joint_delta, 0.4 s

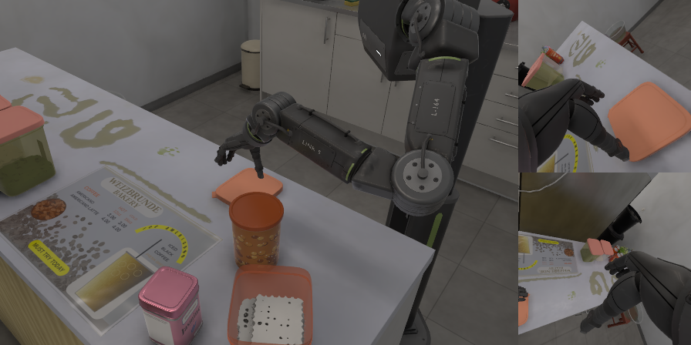R joints 157 7 -120 84 -56 71 -118, 474 29 1521, 0 0 -100, 100 0 0, 81, tips 13 -10 103, 18 89 104, 3 90 105, -11 90 102, -24 88 86. L joints 21 52 -34 121 54 -64 1, 448 177 1077, 0 0 -100, -72 70 0, 81, tips 13 11 103, 18 -88 104, 3 -90 105, -10 -90 102, -23 -88 86. Torso joints 936. Camera 483 978 1652, -7 -80 -59, -100 9 0

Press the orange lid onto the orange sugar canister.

R500500500500500500500500 L481472475493455519505500t500500500i500499500m500500500r500500500l500500500
